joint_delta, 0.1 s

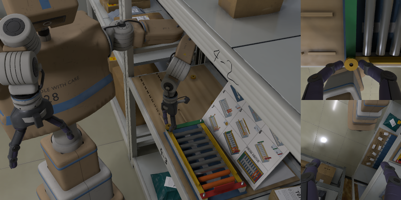R joints 151 8 -123 82 -85 60 58, 367 -179 453, 0 0 -100, 0 100 0, 126, tips 0 -74 146, 0 74 147. L joints 79 75 -105 136 -73 -22 -50, 205 385 68, 0 0 -100, 95 -30 0, 31, tips 0 24 146, 0 -24 146. Torso joints 545. Base. Camera 946 -302 1046, -60 48 -64, 62 79 0

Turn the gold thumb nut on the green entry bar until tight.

R500500499500500500500500 L516501484500504503804499t500500500i500501500 B500500500
